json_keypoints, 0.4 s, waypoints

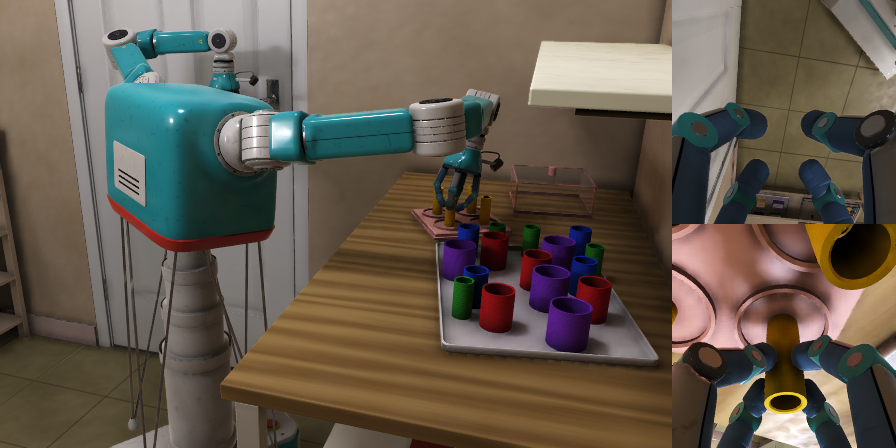R 452 -380 64, -28 3 -96, -82 -52 22, 19, tips 0 -15 123, 15 0 123, 0 17 123, -16 0 123. L 302 385 161, -1 0 -100, 0 -100 0, 31, tips 0 23 123, 22 0 123, 0 -22 123, -22 0 123. Base. Camera -526 -1282 474, 56 76 -33, 81 -59 1
{"right": {"points": [485.9, -383.7, 179.6, 468.4, -369.9, 60.1, 436.5, -390.1, 68.7], "thumb": [0.0, -15.1, 122.9], "index": [15.4, 0.0, 123.0], "middle": [0.0, 17.1, 122.7], "ring": [-16.5, 0.0, 122.6]}, "left": {"points": [302.7, 384.5, 281.3, 302.0, 359.0, 161.2, 302.0, 410.4, 161.4], "thumb": [0.0, 22.6, 122.9], "index": [22.2, 0.0, 122.9], "middle": [0.0, -22.2, 122.9], "ring": [-22.2, 0.0, 122.9]}, "base": [0.0, 0.0, 0.000]}

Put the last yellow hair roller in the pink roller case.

{"right": {"points": [486.2, -384.4, 194.1, 473.8, -367.4, 73.2, 431.7, -394.1, 84.6], "thumb": [0.0, -23.4, 122.9], "index": [23.7, 0.0, 123.0], "middle": [0.0, 24.9, 122.7], "ring": [-24.4, 0.0, 122.6]}, "left": {"points": [302.7, 384.4, 281.3, 302.0, 358.7, 161.3, 302.0, 410.6, 161.4], "thumb": [0.0, 22.7, 122.9], "index": [23.1, 0.0, 122.6], "middle": [0.0, -23.1, 122.6], "ring": [-23.0, 0.0, 122.6]}}
